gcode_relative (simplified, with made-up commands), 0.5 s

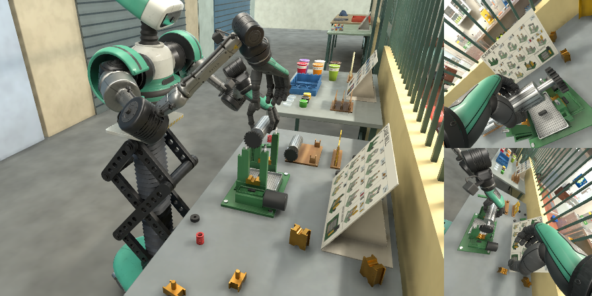R 505 -225 420, -1 0 -100, 34 94 0, 42, tips 15 18 124, 21 75 125, 4 76 126, -12 76 121, -28 78 109. L 448 -9 250, 1 -1 -100, -100 0 -1, 43, tips 14 -18 124, 21 -76 125, 5 -77 125, -12 -78 122, -28 -75 109. Base. Camera 708 -1060 706, -32 84 -44, 93 36 -1

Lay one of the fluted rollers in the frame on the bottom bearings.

T1 G91 G1 X0.0 Y0.0 Z0.0 A0.0 B0.0 C0.0 S42.2
T2 G91 G1 X-0.3 Y-0.7 Z-73.9 A0.7 B-0.1 C1.0 S28.0
T2 M100 (thumb) 1.0 -0.7 0.9
